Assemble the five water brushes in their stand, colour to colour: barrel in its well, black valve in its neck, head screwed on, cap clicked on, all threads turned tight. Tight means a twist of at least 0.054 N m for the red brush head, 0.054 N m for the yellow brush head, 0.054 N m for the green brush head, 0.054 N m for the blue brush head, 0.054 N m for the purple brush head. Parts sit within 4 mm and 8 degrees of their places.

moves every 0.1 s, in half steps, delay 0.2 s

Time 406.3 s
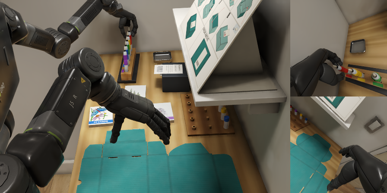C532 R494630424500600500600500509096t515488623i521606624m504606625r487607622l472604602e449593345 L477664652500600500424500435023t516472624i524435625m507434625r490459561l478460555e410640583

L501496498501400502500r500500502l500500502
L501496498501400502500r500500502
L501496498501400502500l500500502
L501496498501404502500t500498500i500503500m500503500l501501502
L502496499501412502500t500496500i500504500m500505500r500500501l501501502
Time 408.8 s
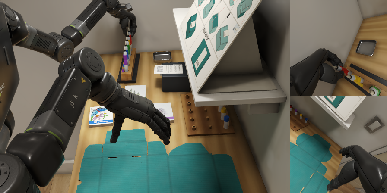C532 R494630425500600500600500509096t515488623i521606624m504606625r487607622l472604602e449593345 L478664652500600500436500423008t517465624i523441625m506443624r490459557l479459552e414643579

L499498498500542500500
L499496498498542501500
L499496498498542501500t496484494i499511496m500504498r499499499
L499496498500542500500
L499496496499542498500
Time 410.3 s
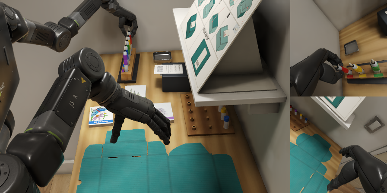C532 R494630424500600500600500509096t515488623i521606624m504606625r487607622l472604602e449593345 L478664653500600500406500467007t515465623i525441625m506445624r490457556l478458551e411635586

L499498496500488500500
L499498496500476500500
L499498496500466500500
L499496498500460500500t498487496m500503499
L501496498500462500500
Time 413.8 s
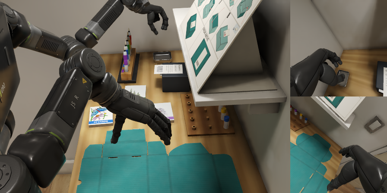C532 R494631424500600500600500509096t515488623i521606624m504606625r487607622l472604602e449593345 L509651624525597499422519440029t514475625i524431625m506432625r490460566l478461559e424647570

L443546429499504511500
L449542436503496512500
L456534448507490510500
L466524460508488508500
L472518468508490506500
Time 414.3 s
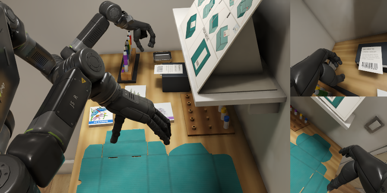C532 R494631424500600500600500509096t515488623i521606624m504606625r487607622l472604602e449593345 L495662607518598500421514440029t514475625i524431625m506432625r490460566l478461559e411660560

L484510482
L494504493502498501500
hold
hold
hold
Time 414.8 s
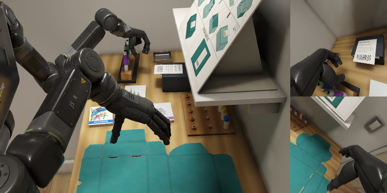C532 R494631424500600500600500509096t515488623i521606624m504606625r487607622l472604602e449593345 L492664603515599505424515437029t514475625i524431625m506432625r490460566l478461559e408663557

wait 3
L501500502
hold
L500498500
hold
hold
B500501495
B501505482
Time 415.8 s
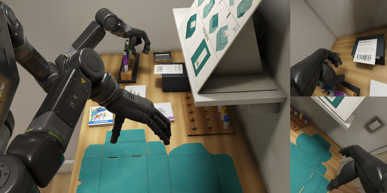C532 R494631424500600500600500509096t515488623i521606624m504606625r487607622l472604602e449593345 L492665603515599505424515437029t514475625i524431625m506432625r490460566l478461559e408663557

B502510464
B502514449
B503516440
B503516441
B502514447
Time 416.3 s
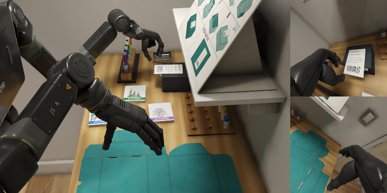C532 R489631416500600500600500497096t515488623i521606624m504606625r487607622l472604602e437593344 L508664594515599503417515447029t514475625i524431625m506432625r490460566l478461559e417663558

B501509463
B501505481
hold
hold
hold
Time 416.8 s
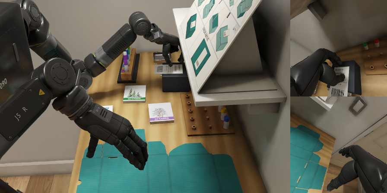C532 R482630408500600500599500483096t515488623i521606624m504606625r487607622l472604602e417593344 L526665582515599501410515459029t514475625i524431625m506432625r490460566l478461559e433663559

hold
hold
Le496498509
Le485490537
Le476478561
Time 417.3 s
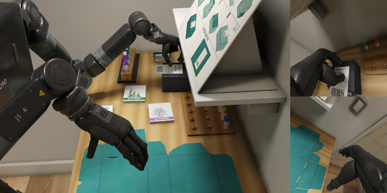C532 R482631408500600500599500483096t515488623i521606624m504606625r487607622l472604602e418593344 L526665582516599501410515459029t514475625i524431625m506432625r490460566l478461559e432663559

Le473470572
Le474464574
Le477458572
Le481452570
Le482450564
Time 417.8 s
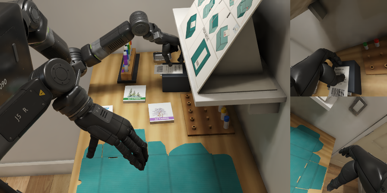C532 R482630408500600500599500483096t515488623i521606624m504606625r487607622l472604602e418593344 L526665582515599501410515459029t514475625i524431625m506432625r490460566l478461559e426655577

hold
Le496486516
hold
hold
hold
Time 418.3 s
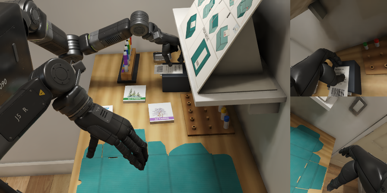C532 R482631408500600500599500483096t515488623i521606624m504606625r487607622l472604602e418593344 L526665582516599501410515459029t514475625i524431625m506432625r490460566l478461559e423648585

L511504479503504494500
L526512457506508487500
L540518434506512483500
L551518421505512481500
L558520417503510482500
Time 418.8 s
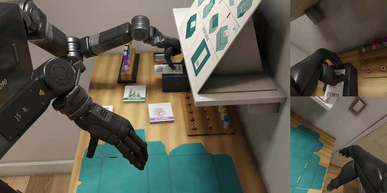C532 R482630408500600500599500483096t515488623i521606624m504606625r487607622l472604602e418593344 L531667574523597503409523464029t514475625i524431625m506432625r490460566l478461559e425651582

L562520417499508482500
L563520421495504484500
L565518422493502488500
L564514423493498492500
L562512424496494498500
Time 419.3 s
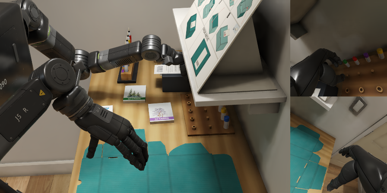C532 R482631408500600500599500483096t515488623i521606624m504606625r487607622l472604602e418593344 L546672555536593501411534469029t514475625i524431625m506432625r490460566l478461559e432657570

L553510432498492501500
L544508441500492504500
L535510461500494504500
L528510476502498503500
L515508491501500502500
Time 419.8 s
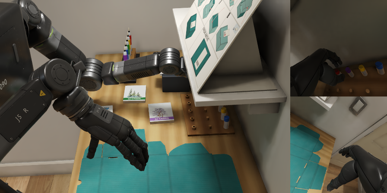C532 R482631408500600500599500483096t515488623i521606624m504606625r487607622l472604602e418593344 L560675538535594500413533464029t514475625i524431625m506432625r490460566l478461559e447659551

hold
hold
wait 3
L498496504
hold
hold
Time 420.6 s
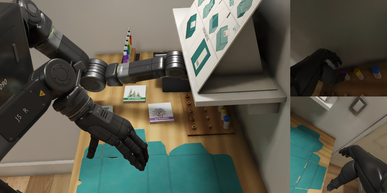C532 R482631408500600500599500483096t515488623i521606624m504606625r487607622l472604602e418593344 L563677536534594501413532463029t514475625i524431625m506432625r490460566l478461559e451657547

hold
L500512500501500513500
L502528499499500526500
L504534500498500532500
L504534500499500533500
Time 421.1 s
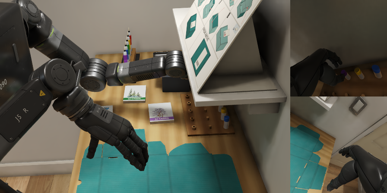C532 R482631408500600500599500483096t515488623i521606624m504606625r487607622l472604602e418593344 L563678536531595501412529463029t514475625i524431625m506432625r490460566l478461559e452656547

L504532500501500532500
L503528501500500528500
L500516500499500517500
L498504501
hold
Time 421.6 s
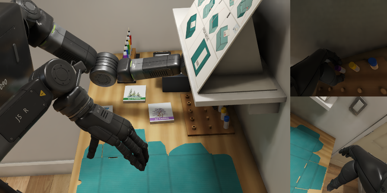C532 R482631408500600500599500483096t515488623i521606624m504606625r487607622l472604602e418593344 L563687536503600500407503463029t514475625i524431625m506432625r490460566l478461559e462648543

Lt501496500i500503500m500502501
Lt501494500i500508500m500507501
Lm500510500
Lt500495500m500506500
Lt500496500i500504500m500504500
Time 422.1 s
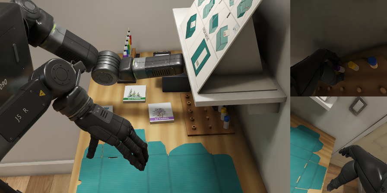C532 R482631408500600500599500483096t515488623i521606624m504606625r487607622l472604602e418593344 L563688536500600500407500463020t515471625i524436626m506436626r490460566l478461559e463647542

Lt500495500
Lt501488496i499506498m500507497r500500499l501500499
Lt502478491i498511496m500511494r500500497l501500497
Lm500511494
Lt501484494i498509497m500508496r500500497
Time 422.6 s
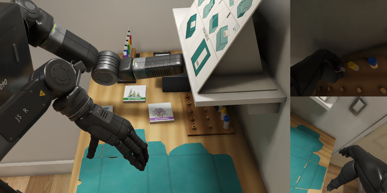C532 R482631408500600500599500483096t515488623i521606624m504606625r487607622l472604602e418593344 L563688536500600500407500463009t516466624i524441625m506442625r490460565l479461559e463648542

Lt501486495r500500497l500500498
Ll500500498
Lt501487495i498508497m499507497r500500497l500499498
Lt501487496r500499497l501499498
L497490502501500495500m499506497l500499498
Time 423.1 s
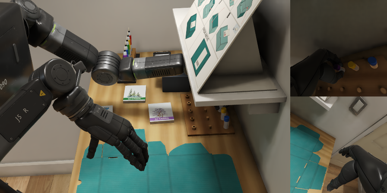C532 R482631408500600500599500483096t515488623i521606624m504606625r487607622l472604602e418593344 L563688536500600500407500463009t516465624i524441625m507442625r490460561l479460555e463648542

L494476501501500483500t501486495i499508497m500507497r500499497l500499498
L489468502501500474500t501485495l500499498
L485466502499500470500r500499498
L469468511496502474500e447534536
L446470527492504479500e432534554
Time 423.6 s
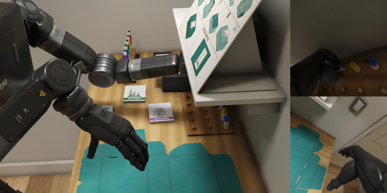C532 R482631408500600500599500483096t515488623i521606624m504606625r487607622l472604602e418593344 L563684536511599501408510463009t516466624i524441625m506443625r490459557l478459552e459651544

L426472548489504481500e416532571
L414472563485504483500
L411470569484504489500
L414468570486502496500
L416466571490500503500
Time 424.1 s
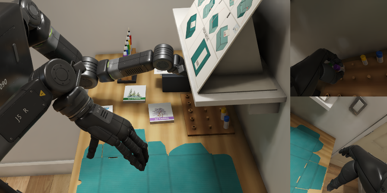C532 R482631408500600500599500483096t515488623i521606624m504606625r487607622l472604602e418593344 L549677544530595493410526464009t516466624i524441625m507443625r490458556l479458551e439660559

L416464571493498509500
L417464568495496512500
L417462568496496514500
L418462570499496514500
L420462568503496517500
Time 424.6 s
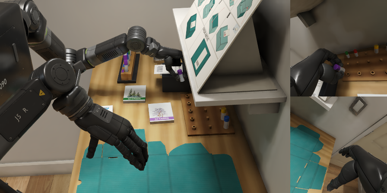C532 R482631408500600500599500483096t515488623i521606624m504606625r487607622l472604602e418593344 L527668562529595485410521461009t516466624i524441625m507443625r490458556l479458551e420658576

L420462568504498519500
L417462568506498518500
L417462568507498517500
L417462568509500515500
L419462567509502515500
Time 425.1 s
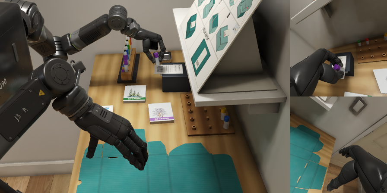C532 R482630408500600500599500483096t515488623i521606624m504606625r487607622l472604602e418593344 L505658580517598488409511460009t516466624i524441625m507443625r490458556l479458551e406649588

L420464561511502514500
L427468557510502513500
L436474549507502512500
L447486541506502510500
L462502527504502507500
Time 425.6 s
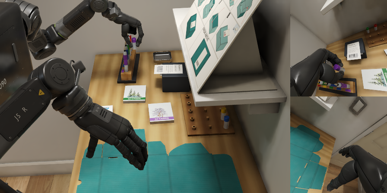C532 R481630409500600500599500483096t515488623i521606624m504606625r487607622l472604602e418593344 L484649596505600497408504461009t516466624i524441625m507443625r490458556l479458551e394644591

L477508516
L491504508501500502500
L499500503501500502500
L502500499
hold
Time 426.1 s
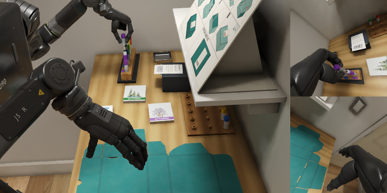C532 R481630409500600500599500483096t515488623i521606624m504606625r487607622l472604602e418593344 L475648603501600500407501463009t516466624i524441625m507443625r490458556l479458551e388644590

hold
hold
L502498496
L504498495
L504498495
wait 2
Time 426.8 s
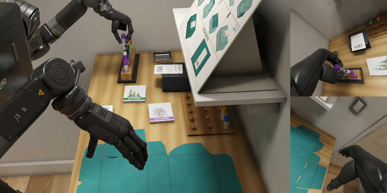C532 R481630409500600500599500483096t515488623i521606624m504606625r487607622l472604602e418593344 L475649603500600500407500463009t516466624i524441625m507443625r490458556l479458551e388644591

L503510501
L504522502
L503532501
L502534499
L502530499
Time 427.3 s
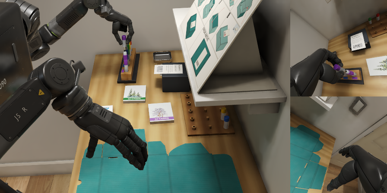C532 R481630409500600500599500483096t515488623i521606624m504606625r487607622l472604602e418593344 L475651603500600500407500463009t516466624i524441625m507443625r490458556l479458551e388645590

L502522499
L502518499
L501516497t501489497i499506498m499505498r500499500
Lt500496499i500502499m500502499
Lt500501500i500499500m500499500r500501500
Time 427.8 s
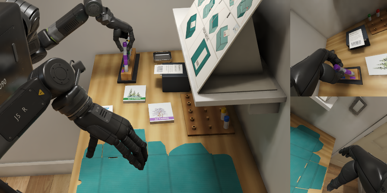C532 R481630409500600500599500483096t515488623i521606624m504606625r487607622l472604602e418593344 L475658603500600500407500463009t516466624i524441625m507443625r490458556l479458551e385648587

L502500499t500501500i500498500r500501500
Lt500502500i500498500m500498500
Lt500502500i500498500m500497500
Lt500505500i500495500m500492500r500500501l500501501
Lr500501502l500502504
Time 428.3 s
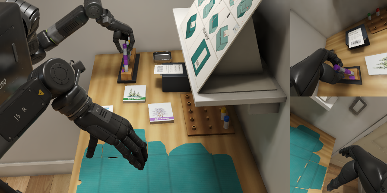C532 R481630408500600500599500483096t515488623i521606624m504606625r487607622l472604602e418593344 L475659603500600500407500463013t516468624i524439625m506441625r490459556l479458551e385648586

Li500496500r500501506l500501503
Lr500501505l501501506
hold
Lr500500502l500501504
Lr500500502
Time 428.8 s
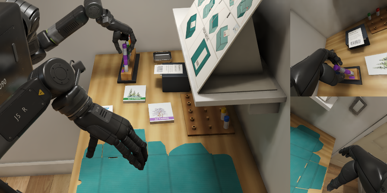C532 R481630408500600500599500483096t515488623i521606624m504606625r487607622l472604602e418593344 L475660603500600500407500463024t515473624i524434625m506433625r491460561l478460555e385648586

hold
Lr500500502
hold
L502488499r499500502
L502472499
L501462497t500499500i499500500
L500460496t500492498i499503499m500503499r500500499l501500499
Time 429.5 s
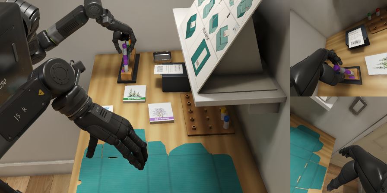C532 R481630409500600500599500483096t515488623i521606624m504606625r487607622l472604602e418593344 L475659603500600500407500463025t515473624i524433625m506433625r490460565l478461559e385648586

L500462496t499500500i499500500m500500501r501500500l501500500
L498468497t500491498i500504499m500504499r500500499l501500499
L499480498t502482494i499509498m499509497r500500497l500500498
L501490497t500503501i500499501m500501500r500500501l500500501
Lt500497499i500501500m500503499r500499500l500499500
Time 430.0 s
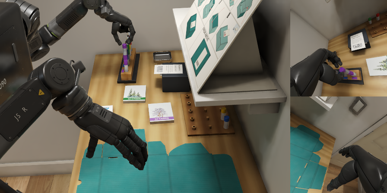C532 R481630409500600500599500483096t515488623i521606624m504606625r487607622l472604602e418593344 L475650603500600500407500463019t515469623i523435625m506435625r490460566l479461559e388645590

Lt499512504i501496502m501496502r500500502l500500502
Lt500505502i501498501m500498501
Lt500497500i500502500m500501500r500500499l500501500
Lt500500501i500502500m500501501r500499500l501500500
Lt500493498i499504499m500503499r500500499
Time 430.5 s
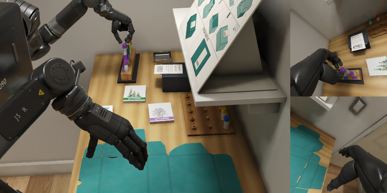C532 R481630409500600500599500483096t515488623i521606624m504606625r487607622l472604602e418593344 L475649602500600500407500463017t515468624i524436626m506437625r490460566l479461560e389645590

Lt501486496i499508498m500506498r500500498l500499498
Lt500499500i500503500m500503500r500500501l500500501
Lt501495498i500503499m500503499r499500500l500500499
Lt499508503i501498501m500499502r500500502l500500501
L502500499t500503501m500499500
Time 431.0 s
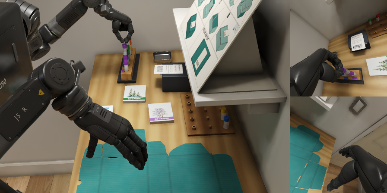C532 R481630409500600500599500483096t515488623i521606624m504606625r487607622l472604602e418593344 L475649602500600500407500463001t516459622i523443624m506442624r490460565l479461559e389645590

Lt500495498i500503499m500503499r500500499l500500499
L500506500t500501501i500500501m500501501r500500501l500500501
L499514498t500498500i500501500m500501500r499500500
L499520498t501488496i499506498m499506498r500500498l501500499
L498522497t500501500i500501500m500500501r500500499l501500500
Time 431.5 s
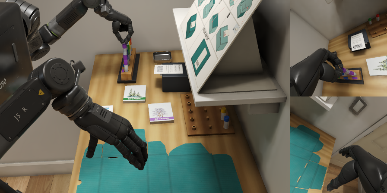C532 R481630409500600500599500483096t515488623i521606624m504606625r487607622l472604602e418593344 L475650603500600500407500463001t516460623i524443625m506444625r490460566l478461559e388645590

L498524497t501493498i499504499m500503500r500500498l500500498
Lt502486494i498507497m500504498r500500497l500500497
hold
Lt502487495i499506498m500503499r500500497
Lt502488496m500502500r500500497l501499498
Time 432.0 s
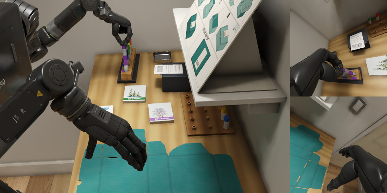C532 R481630408500600500599500483096t515488623i521606624m504606625r487607622l472604602e418593344 L475651602501600501407502463000t515457622i523444624m506449622r490460562l479461556e387646589

L499520503l501499498
L503514501t502490496i499506498m500501500r500499497l501499498
L510492494t502492497i499505498r500499497l500499498
L526476478499498505500t502493497m500500501e531476528
L551474453498496504500t501497499i499503499m500499501r500500501l501501501e552468537
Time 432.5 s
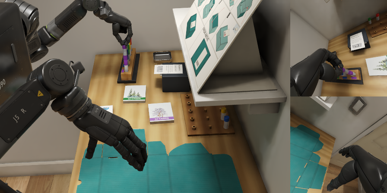C532 R481631408500600500599500483096t515488623i521606624m504606625r487607622l472604602e418593344 L475651602501600500407501463000t515457622i524444625m506449622r490459559l479459553e387646589

L570486430497494502500t500505502i500497501m500495502r500499504l501501504e564468534
L576504420495492496500t499509503i501495502m500494502r500501505l501502505
L574514417497490490500t499510502i501494501m500493501l500501502
L574522417495490484500r500500502l500500502
L574522417496490481500m500497500r500500502l500500502
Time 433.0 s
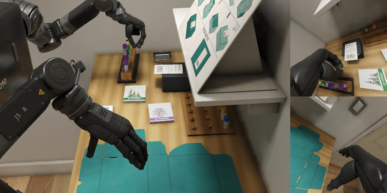C532 R482630408500600500599500483096t515488623i521606624m504606625r487607622l472604602e418593344 L490649587500600497409499458004t515462624i524443625m506443625r490460562l479461557e400640596

L571524416497492479500t500502500i500498500m500498500
L571526416497492476500t500503500i500497500m500497500r500500502l500500502
L569528417497494476500r500500502
L571530416497496476500t500503500i500497500m500497500
L570532419498498478500
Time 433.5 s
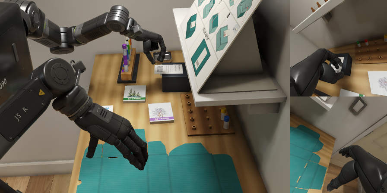C532 R482630408500600500599500483096t515488623i521606624m504606625r487607622l472604602e418593344 L509656566518598496414513450015t515468624i524438625m506438625r490460565l479461559e415642593

L569532417502502480500t501503500i500498500m500498500
L569532417503504482500
L572532418504504484500t500503500i500498500m500497500
L571532420505506488500i500498500
L572532418506508490500t500503500i500497500m500497500
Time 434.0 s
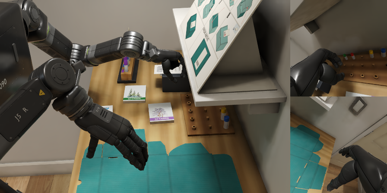C532 R482630408500600500599500483096t515488623i521606624m504606625r487607622l472604602e418593344 L528664545535594497418529451022t515472625i524435625m506435625r490460566l479461560e428654577

L573530419506508494500t500502500
L574528421505508497500i500498500e561502431
L573522424505508501500t500501500m500499500e565490433
L569520431506506506500
L562516440504506507500
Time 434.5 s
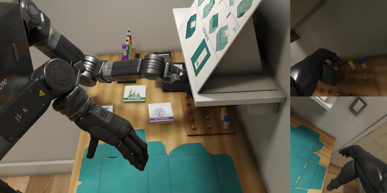C532 R482631408500600500599500483096t515488623i521606624m504606625r487607622l472604602e418593344 L548671524540592499417536458028t515475624i524432625m506432625r490460566l479461560e443658558

L551516456504504507500
L541516471503502505500
L529514483500502504500
L515508494
hold
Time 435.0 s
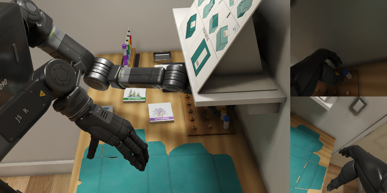C532 R482631408500600500599500483096t515488623i521606624m504606625r487607622l472604602e418593344 L562676511535594501413533463029t515475624i524431625m506431625r490460566l479461560e456653543

hold
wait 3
L496498505
hold
hold
hold
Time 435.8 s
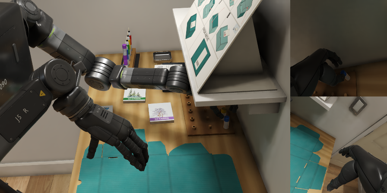C532 R482631408500600500599500483096t515488623i521606624m504606625r487607622l472604602e418593344 L563677511534594501413532463029t515475624i524431625m506431625r490460566l479461560e458653542

L501512502501500513500
L503524501499500526500
L505532501499500533500
L504534500499500533500
L504532500501500532500
